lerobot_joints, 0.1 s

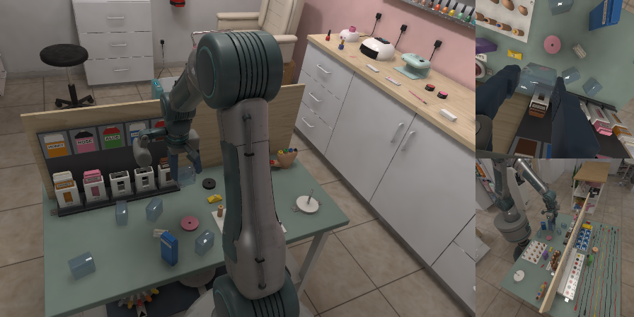R joints 23 20 114 0 42 -2, 481 -193 190, 6 -3 -100, 35 94 0, 58. Torso joints 157. Base. Camera -98 290 878, 46 -62 -63, -74 -67 12
{"j1.pos": 23.1, "j2.pos": 19.8, "j3.pos": 114.3, "j4.pos": -0.2, "j5.pos": 42.2, "j6.pos": -2.4, "grip.pos": 65, "t1.pos": 156.8, "forward.pos": 0.0, "left.pos": 0.0, "turn_left.pos": 0.0}

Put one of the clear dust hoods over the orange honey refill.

{"j1.pos": 17.2, "j2.pos": 21.9, "j3.pos": 109.2, "j4.pos": 0.0, "j5.pos": 45.1, "j6.pos": 3.8, "grip.pos": 61, "t1.pos": 156.8, "forward.pos": 0.1, "left.pos": 0.1, "turn_left.pos": 0.0}
